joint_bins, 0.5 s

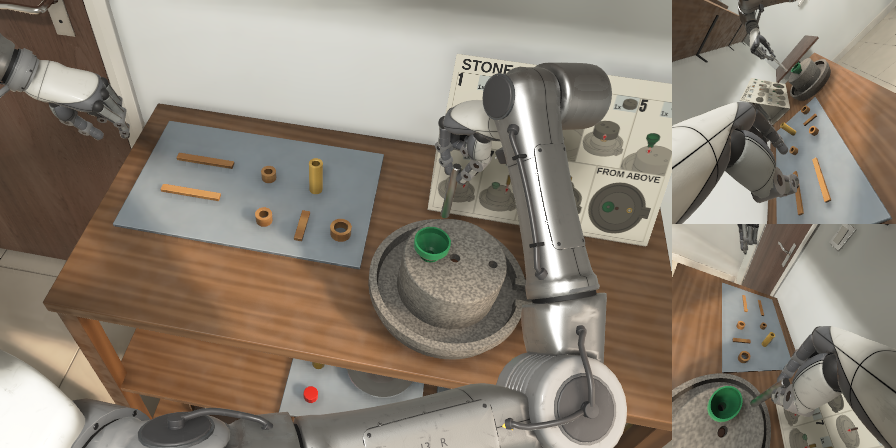R joints 51 70 -17 95 101 -88 -26, 642 -398 271, 1 0 -100, 51 86 1, 0, tips 17 39 134, 17 63 135, 7 48 68, -11 47 60. L joints 76 80 -69 126 100 -34 -20, 593 171 218, 26 -16 -95, -21 95 -22, 18, tips 15 -26 134, 17 -75 135, 7 -47 80, -11 -44 72. Torso joints 642. Camera -24 -406 934, 60 17 -78, 31 -95 2

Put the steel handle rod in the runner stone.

98 146 147 108 142 124 88 1 128 128 128 128 128 128 128 128 128 128 128 128 128 128 128 128 128 128 127 46 128 128 128 128 128 128 128 128 128 128 128 128 128
